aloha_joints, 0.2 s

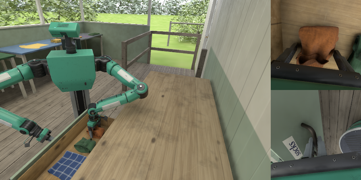R joints 76 59 -122 118 -111 6 91, 445 -152 685, 23 74 -64, -39 -53 -75, 10. L joints 72 34 -109 122 61 -74 148, 382 105 662, -1 0 -100, 80 -60 -1, 100. Torso joints 535. Base. Camera 1298 106 1493, -84 28 -47, 31 95 3
[1.251, 0.593, -1.911, 2.129, 1.058, -1.298, 2.586, 0.91, 1.323, 1.036, -2.130, 2.067, -1.945, 0.110, 1.587, 0.09, 0.535, 0.000, 0.000, 0.000]

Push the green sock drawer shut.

[1.257, 0.595, -1.908, 2.132, 1.065, -1.301, 2.581, 0.91, 1.328, 1.040, -2.133, 2.066, -1.940, 0.107, 1.587, 0.00, 0.535, 0.000, 0.000, 0.000]
